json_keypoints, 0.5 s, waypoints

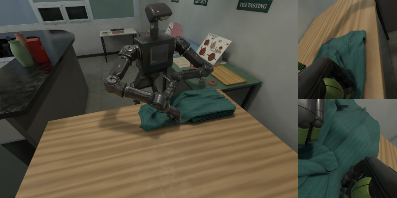R 495 -122 818, 0 0 -100, 22 98 0, 4, tips 15 37 125, 21 56 125, 4 56 125, -12 57 122, -27 59 109. L 331 -75 817, 1 0 -100, -34 94 0, 0, tips 16 -40 124, 21 -54 125, 4 -53 125, -12 -49 122, -28 -51 109. Base. Camera 979 -520 1488, -70 33 -63, 45 89 -3
{"right": {"points": [495.3, -122.3, 938.4, 492.7, -134.0, 818.4, 497.9, -110.5, 818.4], "thumb": [15.2, 37.1, 124.5], "index": [21.2, 56.2, 125.4], "middle": [4.2, 56.2, 125.4], "ring": [-12.3, 56.7, 121.5], "little": [-27.4, 59.1, 109.3]}, "left": {"points": [329.9, -74.8, 937.4, 327.5, -65.4, 817.4, 334.3, -84.2, 817.4], "thumb": [15.5, -40.0, 123.9], "index": [20.9, -53.9, 124.7], "middle": [4.1, -53.2, 125.1], "ring": [-12.3, -49.5, 121.8], "little": [-27.6, -51.2, 109.0]}, "base": [0.0, 0.0, 0.000]}

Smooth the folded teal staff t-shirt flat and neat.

{"right": {"points": [509.0, -126.6, 936.4, 506.1, -138.6, 816.4, 511.3, -114.9, 816.4], "thumb": [14.3, 38.0, 124.5], "index": [21.2, 56.3, 124.7], "middle": [4.4, 57.0, 125.5], "ring": [-12.3, 56.4, 121.6], "little": [-27.0, 59.3, 109.3]}, "left": {"points": [329.1, -74.6, 935.2, 326.5, -64.5, 815.3, 333.2, -83.3, 815.2], "thumb": [15.5, -38.3, 124.4], "index": [20.9, -53.8, 125.6], "middle": [4.1, -54.1, 125.0], "ring": [-12.3, -49.9, 121.8], "little": [-27.5, -52.0, 109.0]}, "base": [0.0, 0.1, 0.000]}
